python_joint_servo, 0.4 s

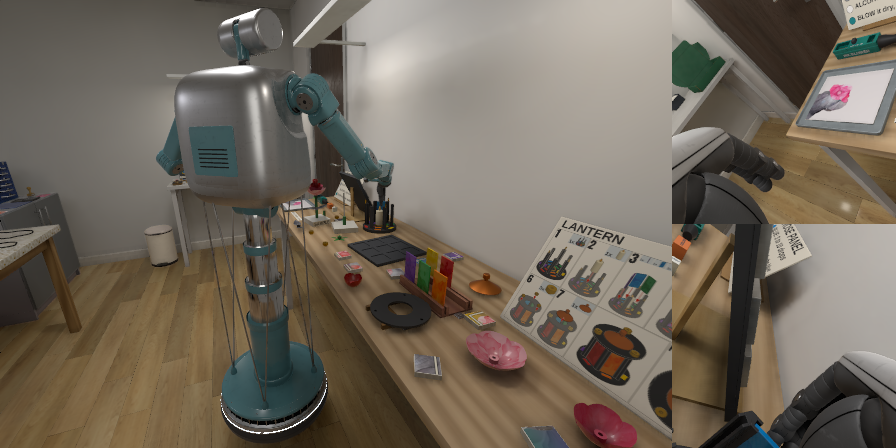R joints 31 24 -19 59 42 -43 -18, 576 -312 120, 8 2 -100, 96 25 8, 0, tips 16 38 124, 20 52 125, 5 51 125. L joints -6 42 4 122 25 -78 33, 396 391 243, 0 0 -100, -96 -27 0, 96, tips 15 12 123, 21 -106 124, 4 -106 125. Torso joints 509. Base. Camera -880 -738 499, 86 40 -31, 42 -91 -3
right.servo_j([0.539, 0.414, -0.323, 1.025, 0.726, -0.758, -0.317])
right.gripper.move(0.000)
right.move_thumb(0.016, 0.038, 0.124)
right.move_index(0.020, 0.052, 0.125)
right.move_middle(0.005, 0.051, 0.125)
left.servo_j([-0.099, 0.736, 0.078, 2.122, 0.443, -1.362, 0.572])
left.gripper.move(0.096)
left.move_thumb(0.015, 0.012, 0.123)
left.move_index(0.021, -0.106, 0.124)
left.move_middle(0.004, -0.106, 0.125)
torso.move(0.509)
base.move(0.000, 0.000, 0.000)

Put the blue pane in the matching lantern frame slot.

right.servo_j([0.542, 0.414, -0.323, 1.021, 0.726, -0.757, -0.319])
right.gripper.move(0.004)
right.move_thumb(0.016, 0.035, 0.124)
right.move_index(0.020, 0.054, 0.125)
right.move_middle(0.004, 0.054, 0.126)
